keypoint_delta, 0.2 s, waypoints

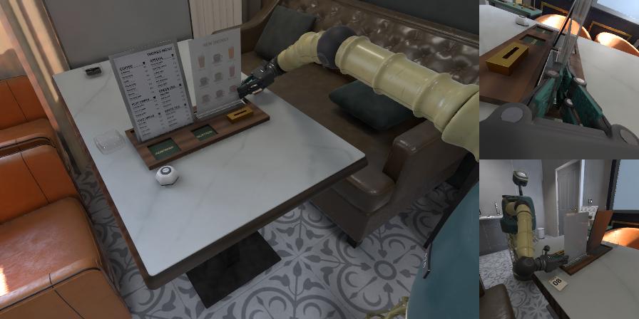R -11 659 1155, -79 25 -55, -57 0 82, 3. Base. Camera 718, -2 67 74, 100 2 0

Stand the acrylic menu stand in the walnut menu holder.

R500504500510500485489500514 B500500500
